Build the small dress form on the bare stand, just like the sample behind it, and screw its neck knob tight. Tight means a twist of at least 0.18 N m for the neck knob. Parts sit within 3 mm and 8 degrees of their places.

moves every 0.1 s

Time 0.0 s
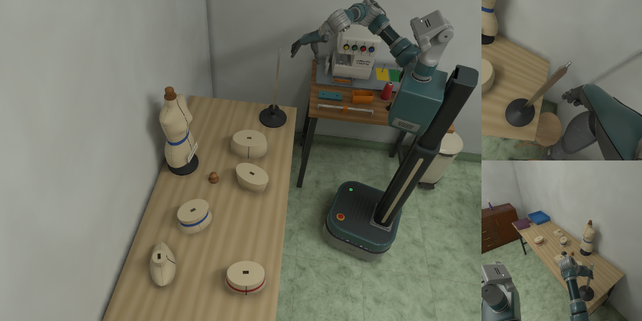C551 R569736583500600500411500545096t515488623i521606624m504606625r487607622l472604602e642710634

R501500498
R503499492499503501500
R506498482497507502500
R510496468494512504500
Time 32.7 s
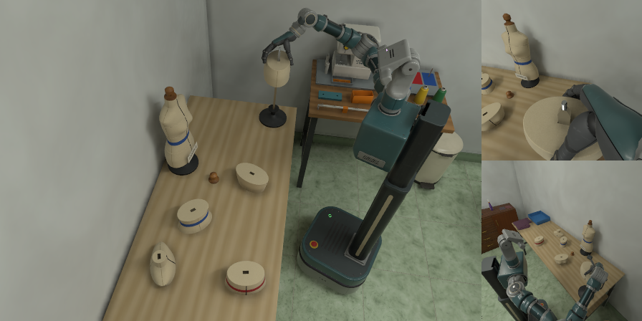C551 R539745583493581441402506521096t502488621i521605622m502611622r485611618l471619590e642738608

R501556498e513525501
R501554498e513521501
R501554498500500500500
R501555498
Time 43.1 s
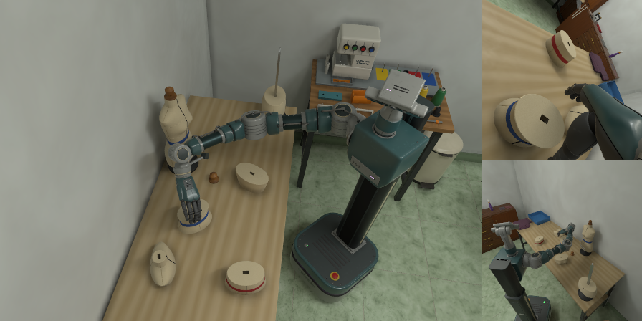C551 R449800431479597486553500415096t515478618i521616618m504616620r487616616l472614595e513755498

hold
hold
hold
R505506502
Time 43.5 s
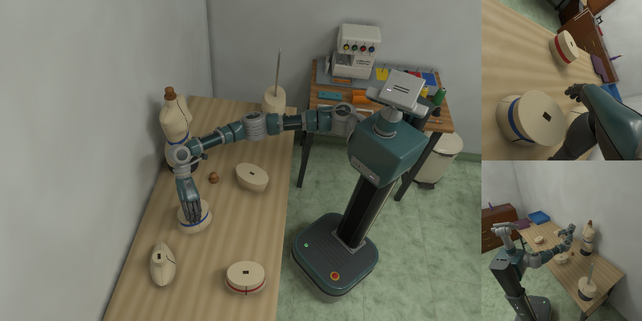C551 R449801431478597485555500416096t515478618i521616618m504616620r487616616l472614595e513755498

R508514503
R510520505
R509520504
R509517504501500500500
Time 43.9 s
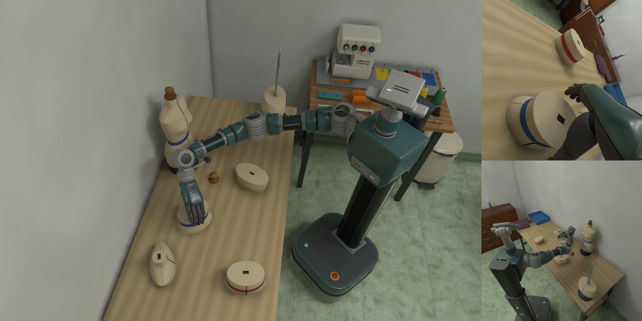C551 R452810433478597486554500416096t515478618i521616619m504616620r487616616l472614595e514759502

R507513503
R505507502
hold
hold
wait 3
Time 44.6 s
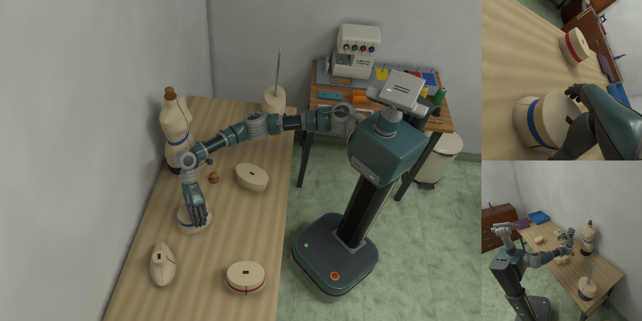C551 R453812434479597486554500416096t515478618i521616618m504616620r487616616l472614595e515761504

R501499500
hold
R501498500
hold
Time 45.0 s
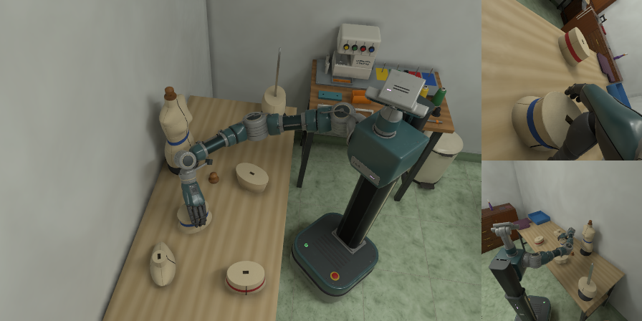C551 R453812434479597486554500416096t515478618i521616618m504616620r487616616l472614595e515761503

hold
hold
Rt494500500i501489505m500488504r500486505
Rt495510505i501484506m500484504r499483505
Rt497514506i501483505m500484503r499483504
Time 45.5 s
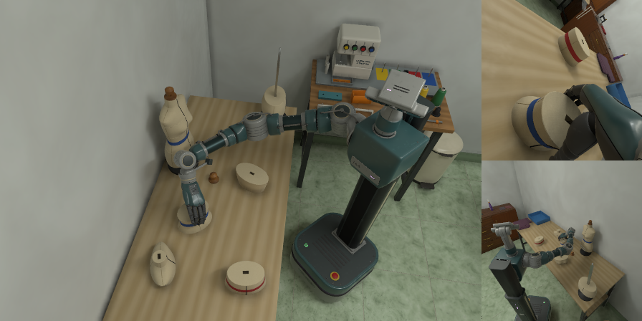C551 R453812434479597486554500416096t510482620i522604623m504604623r487603620l472614595e515761503

Rt501516506i500483504m500485502r499483502
Rt503525505i500483502m500487501r500483501
Rt504534505i499498501m500488502r501484500
Rt503533503i499489500m500488501r501484499
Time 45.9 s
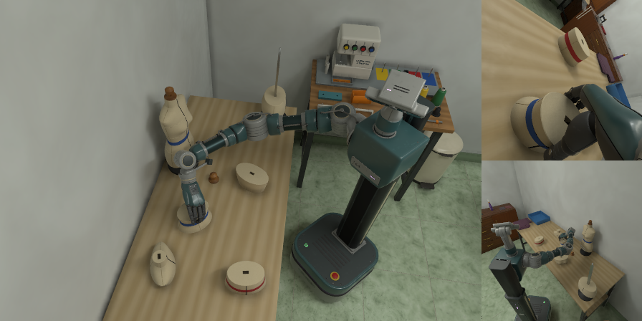C551 R453812434478597486554500416086t513495625i521596625m503595625r486592621l471614595e515761503

Rt502533503i499483501m500487501r501484499
Rt501534502i500481501
Rt500534502i500483501
Ri500484501
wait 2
R503490500499501500500
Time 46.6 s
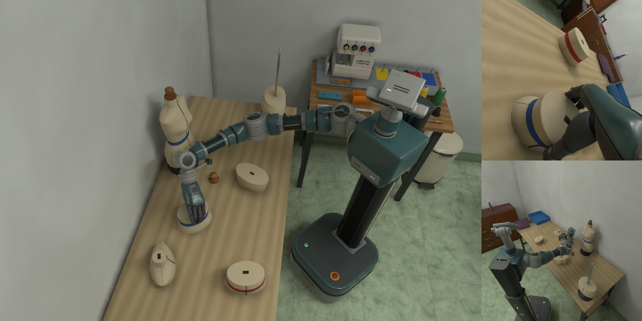C551 R453812434478597487555501416085t514495625i521594625m503594626r486592621l471614595e515761503

R506480501500503500500
R517476501499509501500
R530480502500516501500e509495546
R540488504500520500500e513494552
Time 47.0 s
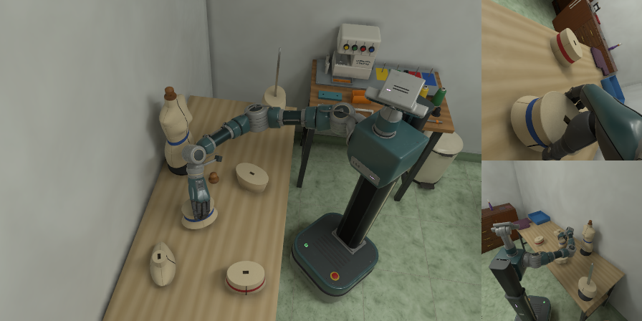C551 R460804435476597490541501409085t516495625i521594625m503594626r486592622l471614596e517760515

R542493503499522499500
R542499502499522499500
R540500501499521499500
R539499502499520500500
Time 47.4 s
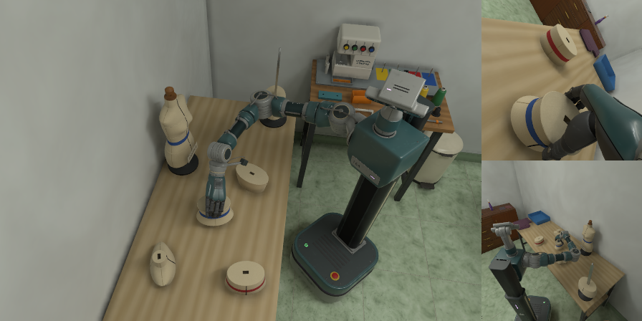C551 R475804436474597497512500401085t516495625i521594625m503594626r486592622l471614596e522757531

R538499502499520499500
R537499502499519499500
R534500502500518499500
R527500501500515500500
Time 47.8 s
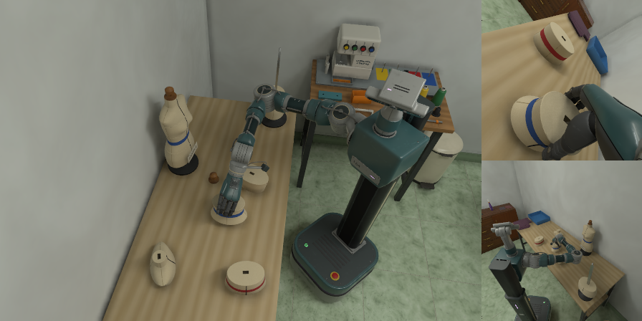C551 R489804438474597504486500401085t516495625i521594625m503594626r486591622l471614596e526755539

R520500501500511500500
R511499501
hold
R501498500
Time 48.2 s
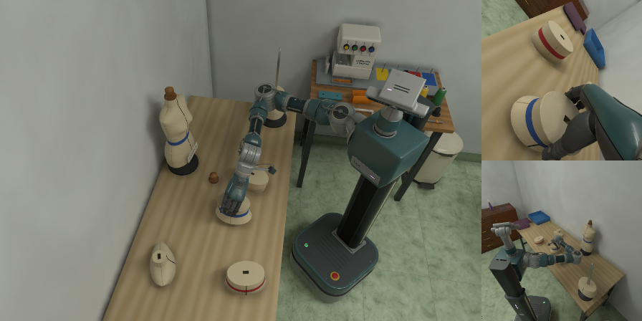C551 R492805438475597505479500402085t516495625i521594625m503594626r486591622l471614596e527755540

hold
hold
R502508499500501500500
R502516499
R502519500
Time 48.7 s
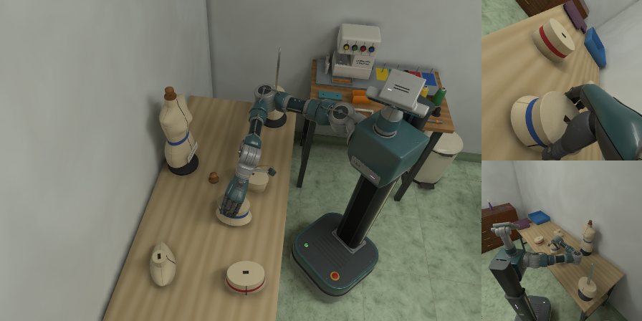C551 R493808438475597506478500402085t516495625i521594625m503594626r486591622l471614596e527756540

R501513500
R502506500
hold
hold
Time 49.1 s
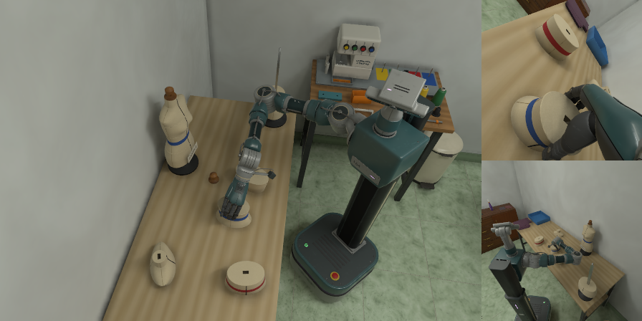C551 R493812438475597506478500402085t516495625i521594625m503594626r486592622l471614596e527757539

hold
Rt499517502i500492501m500493500r501492500
R501499500t499500500i500499500m500499500r500499500
R500498500t500499499i500501500m500501500r500501500l500501499
R500494500t500499499i500502500m500502500r500502500l500502498
R497484501500500499500t500500499i500503500m500503500r500503500l500503497
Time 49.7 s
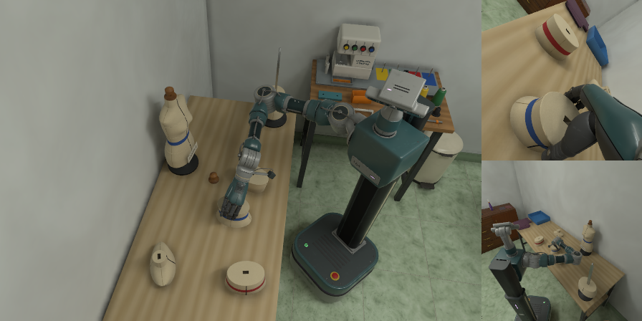C551 R492811438475597506478500402089t516492624i521596625m503595626r486593622l471614596e527757539

R495474501500500497500t500498499i500503500m500503500r500503500l500503498
R491472502498500488500t499490496i500511498m500513498r500508500l499506494
R490475502496500479500t500481491i500518493m501518494r501516497l499509491
R490484502494500473500t502483492m501516494l499507493
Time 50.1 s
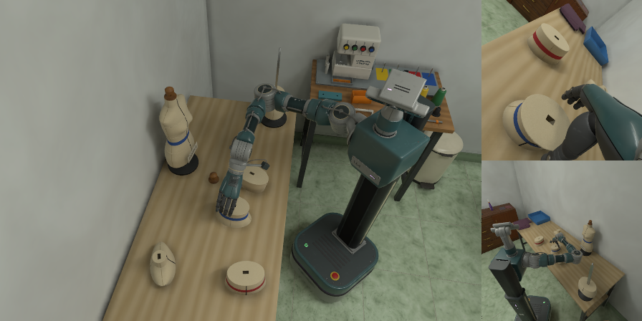C551 R489801439490599503478501402096t516483620i522607623m503607624r486602621l471619590e526754539

R492492501493500471500t498491495r501514495l499504495e494501490
R494498502493500471500t499499499r501509496l500500499
R495499501494500471500t499503502l501499501
R496500501494499473500t502503502l501499501
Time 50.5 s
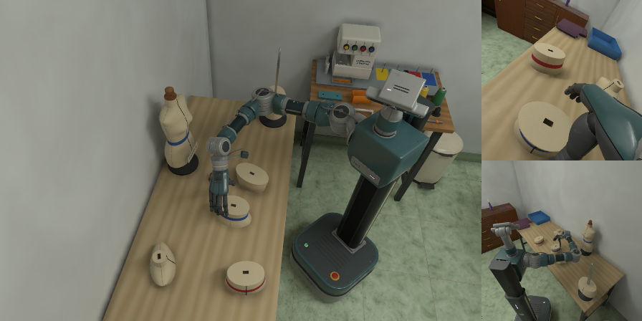C551 R488799439530595494479501402096t515475616i522616618m504616620r487616616l471620589e523756534

R496500500495500476500l500499501
R497500501496500482500t500501501l501498502
R499499500497500487500t499501500l500498502
Rt498501500l500497502
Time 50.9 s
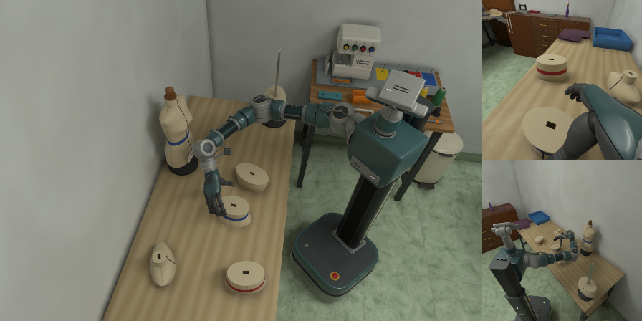C551 R487799439555583489480500402096t516477617i522616618m504616620r487617616l472617592e521760527

R502500500500500498500l500497503
Rl500498502
R501500500
hold
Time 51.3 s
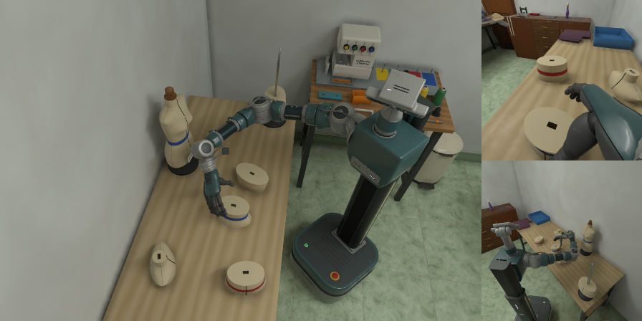C551 R487799439556582488480500402096t515478617i522616618m504616620r487617616l472614595e521760527

R503503500500502500500
R508510501500505500500
R511518501500506500500
R512521499
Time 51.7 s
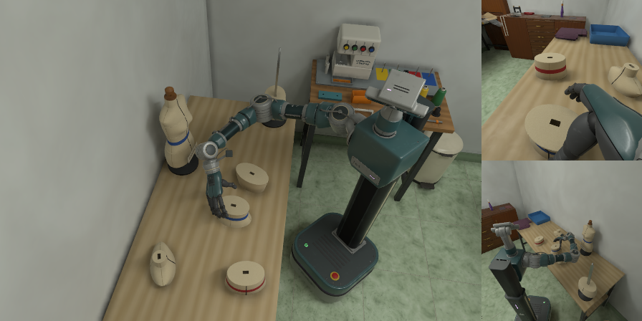C551 R489804439556582485474500404096t515478617i522616618m504616620r487617616l472614595e522761530

R510521497
R509517497
R506511498
hold
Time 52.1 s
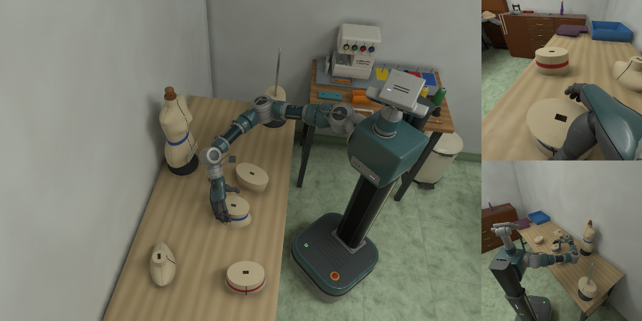C551 R492810439556582485474500404096t515478617i522616618m504616620r487617616l472614595e524763531

hold
hold
Rt494500501i500491505m500488505r500486505
Rt496510505i500484505m500484503r499483505
Rt498514506i500484505m499484503r498483505
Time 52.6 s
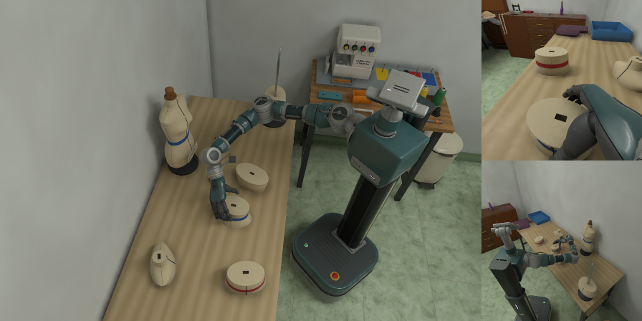C551 R492810439556582485474500404096t510482620i521605623m504603623r487603620l472614595e524763531

Rt502518506i500483504m500484502r499483503
Rt503525505i500483502m500487502r500483501
Rt503534505i500483502m500488502r501483501
R502500500t503533503i500483501m500487501r501483499
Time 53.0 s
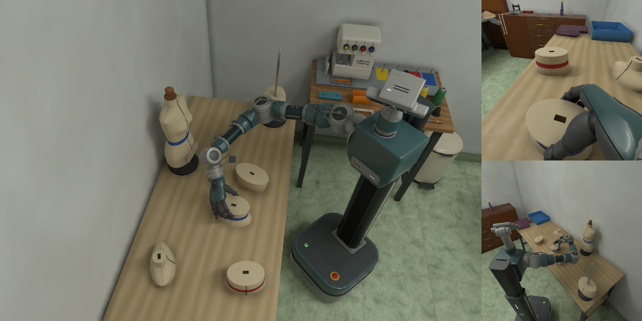C551 R492810439556582485474500404085t514495625i522594625m503594625r486591622l472614595e524763531

Rt502533502i499483500m500485499r501484499
Rt500534503
Rt498534503
Ri500484500
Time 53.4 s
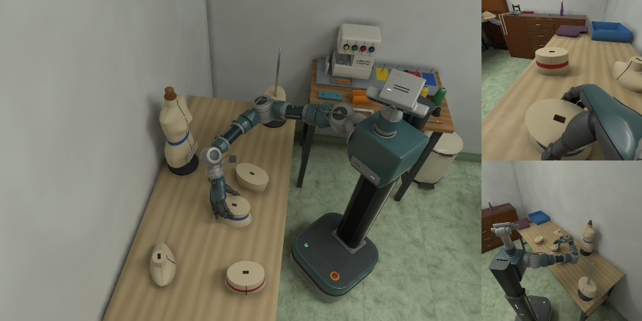C551 R492810439555582485474500404087t516491624i521593625m503592625r486589622l472614595e524763531

Rt497538503i500486501m501488500r501487499
hold
R501493500
R501481500
R500466502500501500500e499486505
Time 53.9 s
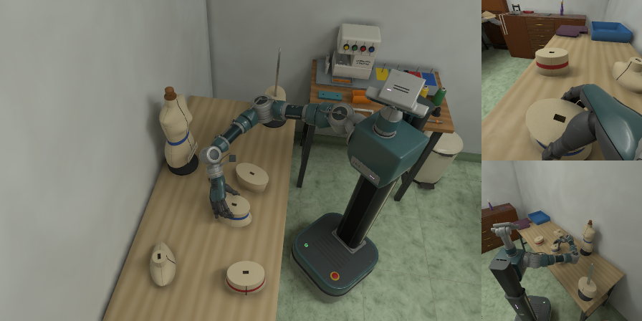C551 R492808439556582485474500404085t515494625i522594625m503593626r486590622l471614595e524763531

R498454505500503501500e499482507
R494448510500504500500e500482508
R490447513500505500500e501483508
R488448517500506500500e502483509
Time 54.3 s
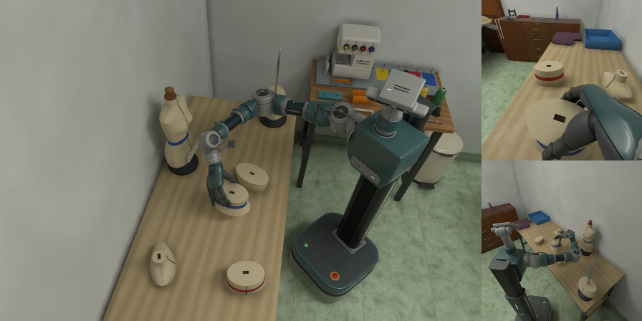C551 R489789442555582482469500405085t515494625i522594625m503594626r486590622l471614595e524755535

R487447518500507500500e502483508
R487447519500507500500e501483506
R486449519500507500500
R485450520500507501500
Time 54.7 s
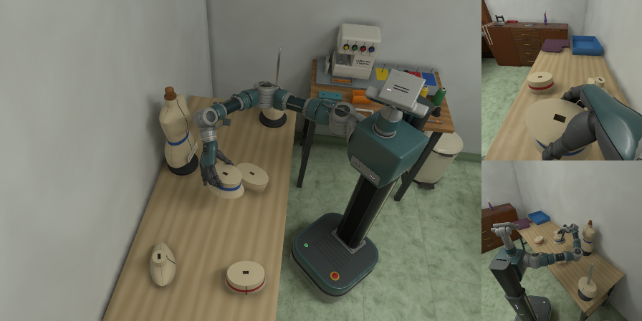C551 R483768449553582477460500409085t515494625i522594625m503594626r486590622l471614595e525748538

R484450521500507501500
R484450522500507500500
R484451523500507500500
R484452523500507500500
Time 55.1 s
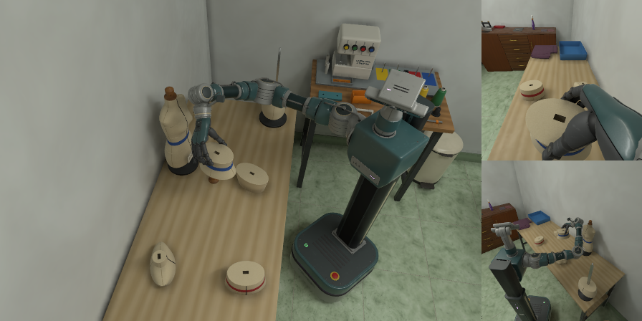C551 R475749458550582472451500413085t515494625i522594625m503594626r486590622l471614595e524743537

R483452523500507501500
R484453522500507501500
R486456520500506500500e494477486
R489464516500505500500
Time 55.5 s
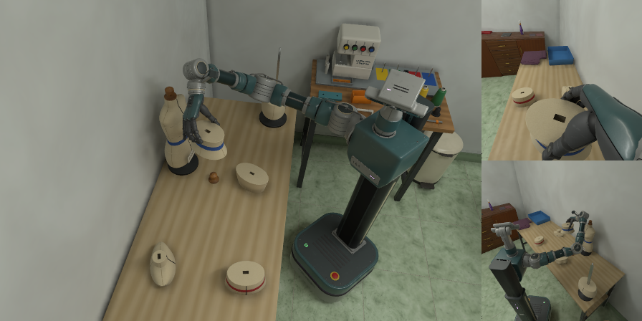C551 R468730467547582467442500418085t515494625i522594625m503594626r486590622l471614595e521736532

R492474511500504501500
R496485507
hold
hold
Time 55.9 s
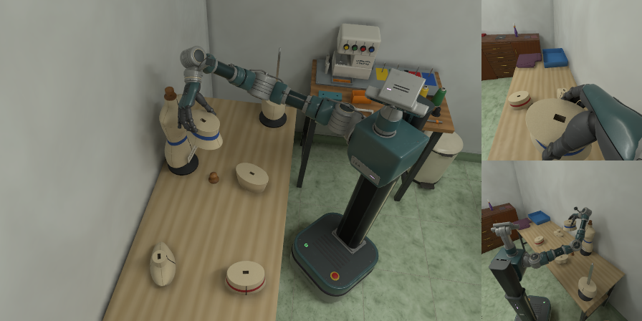C551 R465723470545582465440500420085t515494625i522594625m503594626r486590622l471614595e521731530

R502499499
hold
R502498500
R502494500e499495498
R502487500e499488498
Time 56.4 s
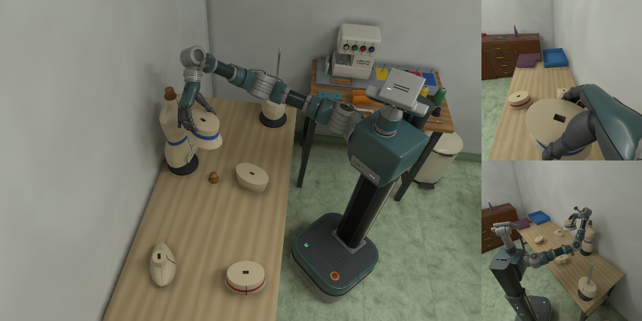C551 R465722470545582465440500420085t515494625i522594625m503594626r486590622l471614595e520731530

R503479499e500480499
R503474499e499476497
R502470500e498474495
R502471500e498474495
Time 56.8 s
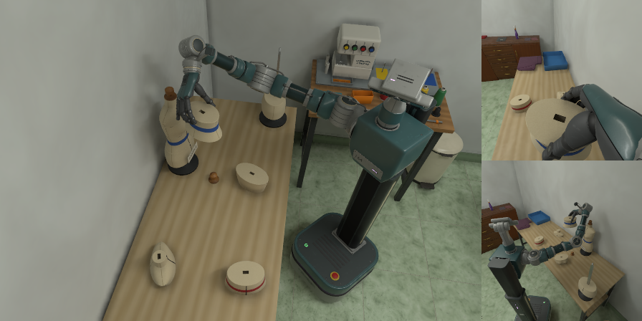C551 R465711470545582465440499420085t515494625i522594625m503594626r486590622l471614595e520722529

R502475500e499476498
R502477500e500477499
R502477500e500477499
R502478500e499478499
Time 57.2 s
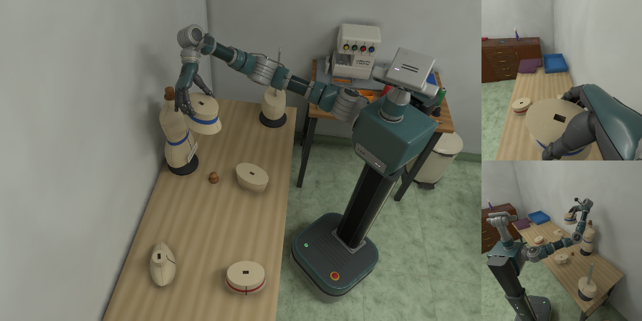C551 R465702470545582465440500420085t515494625i522594625m503594626r486590622l471614595e520712529

R503478499e499478499
R502480499e500479501
R502486500e500485501
hold
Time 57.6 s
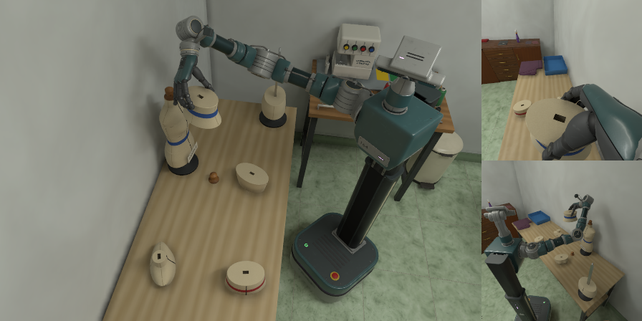C551 R465696470545582465440499420085t515494625i522594625m503594626r486590622l471614595e520705530

hold
hold
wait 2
R503498499
B500500496
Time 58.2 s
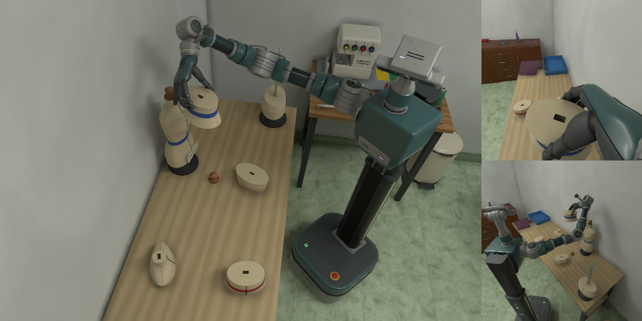C551 R465696470545582465440500420085t515494625i522594625m503594626r486590622l471614595e520705530

B500500488
B499500477
R503498501500501500500 B499500466
B499501457
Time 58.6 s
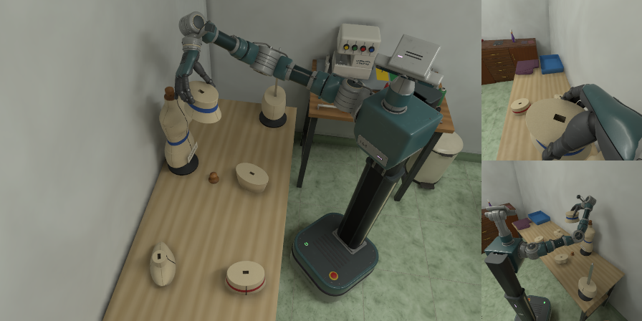C551 R466696479543582463435500424085t515494625i522594625m503594626r486590622l471614595e524705536

B499501448
B498501440
B498500432
B498501426
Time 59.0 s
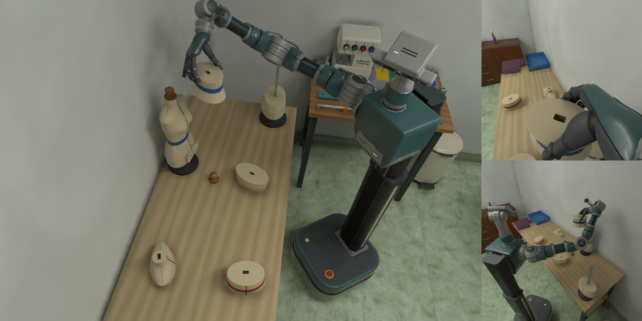C551 R470696507536582457423500436085t515494625i522594625m503594626r486590622l471614595e537705553

B498501421
B498501417
B498501414
B498501413
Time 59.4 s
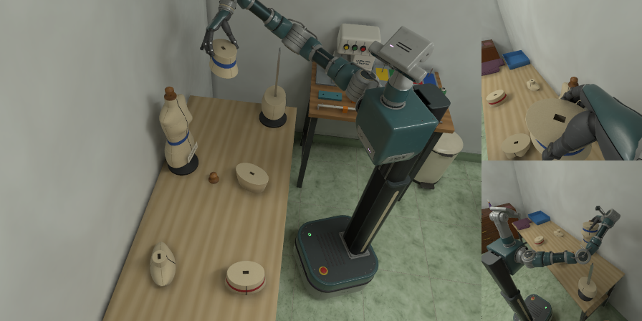C551 R484696543525582449411500455085t515494625i522594625m503594626r486590622l471614595e559705573

B497501413
B498500415
B498501418
B498501422
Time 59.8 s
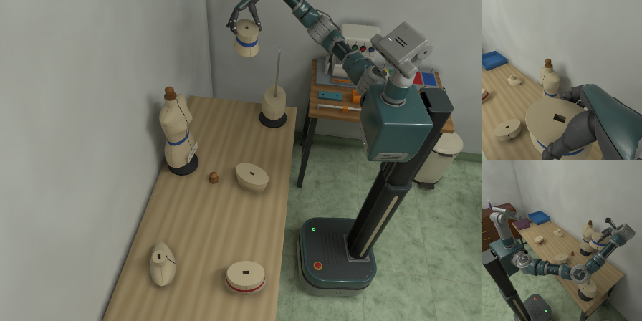C551 R507696578512582445403500478085t515494625i522594625m503594626r486590622l471614595e587705588

B498501427
B498500433
B499501441
B499501449
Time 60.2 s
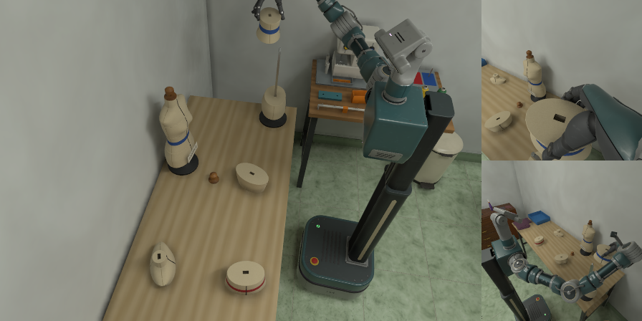C551 R531696600502582443400500497085t515494625i522594625m503594626r486590622l471614595e612705595

B499501459
B499500468
B499500479
B500500489
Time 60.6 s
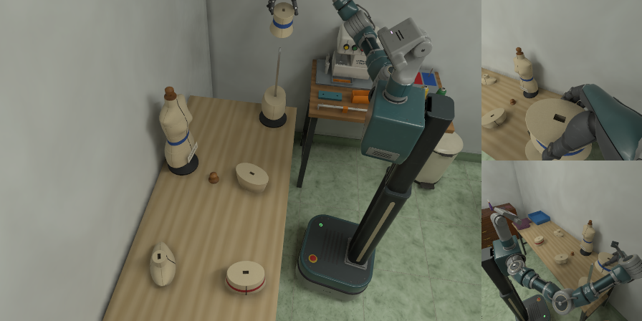C551 R544696609496582443400500507085t515494625i522594625m503594626r486590622l471614595e624705597

hold
hold
hold
hold
